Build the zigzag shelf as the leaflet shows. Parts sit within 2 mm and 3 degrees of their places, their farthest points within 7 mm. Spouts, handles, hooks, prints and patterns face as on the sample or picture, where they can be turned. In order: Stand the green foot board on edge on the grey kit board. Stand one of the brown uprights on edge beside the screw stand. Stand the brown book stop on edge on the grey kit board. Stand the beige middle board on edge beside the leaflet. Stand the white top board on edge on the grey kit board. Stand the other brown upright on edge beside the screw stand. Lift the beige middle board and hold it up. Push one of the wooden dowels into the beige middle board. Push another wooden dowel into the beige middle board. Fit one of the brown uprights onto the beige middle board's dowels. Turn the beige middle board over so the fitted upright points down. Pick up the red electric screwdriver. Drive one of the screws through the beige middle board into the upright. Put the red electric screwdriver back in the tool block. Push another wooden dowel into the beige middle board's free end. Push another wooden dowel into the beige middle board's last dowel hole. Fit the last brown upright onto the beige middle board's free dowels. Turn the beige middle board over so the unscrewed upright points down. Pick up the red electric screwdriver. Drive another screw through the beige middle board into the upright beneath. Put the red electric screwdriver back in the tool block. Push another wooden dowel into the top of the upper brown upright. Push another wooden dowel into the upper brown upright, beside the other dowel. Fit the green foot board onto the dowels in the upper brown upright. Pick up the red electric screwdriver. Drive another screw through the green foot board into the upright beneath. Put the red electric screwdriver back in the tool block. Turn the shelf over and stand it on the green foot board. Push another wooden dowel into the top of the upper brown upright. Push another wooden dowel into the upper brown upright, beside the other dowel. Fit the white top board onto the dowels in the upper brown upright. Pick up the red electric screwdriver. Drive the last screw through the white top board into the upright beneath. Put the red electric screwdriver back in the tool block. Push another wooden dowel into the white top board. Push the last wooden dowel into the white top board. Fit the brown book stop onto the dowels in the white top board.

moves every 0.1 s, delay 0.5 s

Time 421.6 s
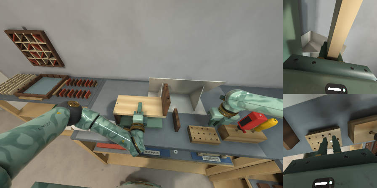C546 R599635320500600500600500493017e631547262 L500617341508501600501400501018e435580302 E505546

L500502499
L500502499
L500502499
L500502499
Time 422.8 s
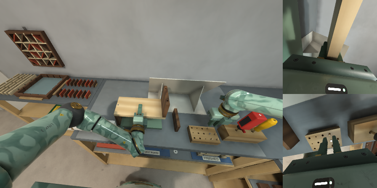C546 R599635320500600500600500493017e631547262 L500621341508501600500400501018e436581301 E505546

L500495499502500502500
L502493498
L504494499
L506496499
L505499499
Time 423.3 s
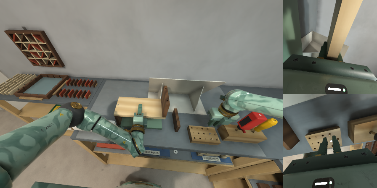C546 R599635320500600500600500493017e631547262 L500621341508501600500400501018e436581301 E505546

L503501499
hold
hold
hold
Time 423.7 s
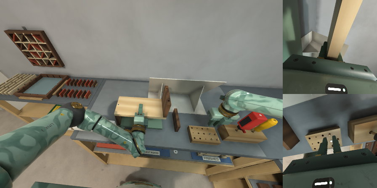C546 R599635320500600500600500493017e631547262 L502620341508500600502400500018e437581301 E505546

hold
L500501499500500502518
hold
hold
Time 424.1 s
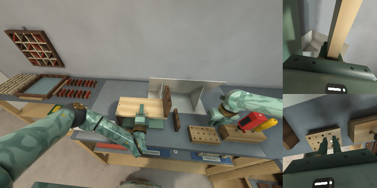C546 R600635320500600500600500493017e631547262 L502621341508500600500400500018e438582301 E505546

L499501499
L499501499
L499501497
L499500493
L499500486
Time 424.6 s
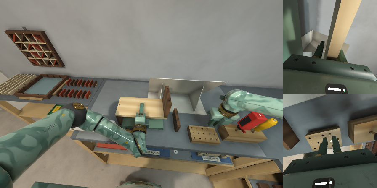C546 R599635320500600500600500493017e631547263 L503621341508501600501400500036e438582301 E505546

L498500479
L497499471
L496500467501500500500
L497500467
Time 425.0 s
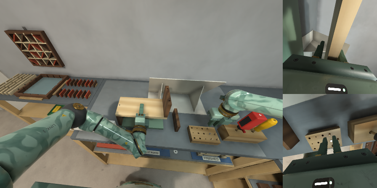C546 R599635320500600500600500493017e631547262 L502622339508500600502400500036e438582301 E505546

L497500471
L498500478
L499500486
L499500493
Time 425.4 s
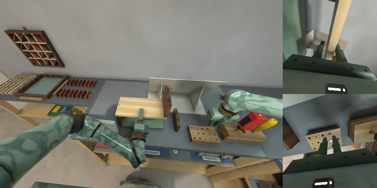C546 R599635320500600500600500493017e631547262 L501622328508500600502400500036e435589296 E505546

hold
hold
L500499500
hold
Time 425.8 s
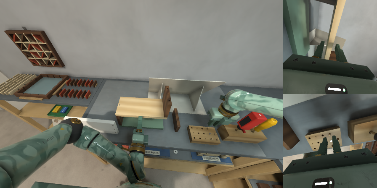C546 R599635320500600500600500493017e631547262 L501622319508500600501400500036e434594291 E505546

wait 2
R500507499
R499514499
R499520499
R499520499
R500517498
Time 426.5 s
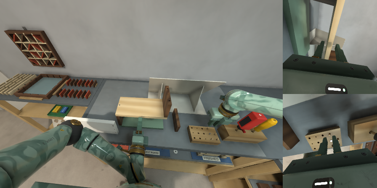C546 R599635320500600500600500493017e631547262 L500622318508500600501400500036e434594291 E505546

R500511499
R500505500
R500501500
hold
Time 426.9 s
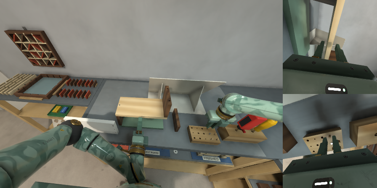C546 R599642319500600500600500493017e630550264 L501622318508500600501400500036e434594290 E505546

R500500499500500500483
hold
hold
hold
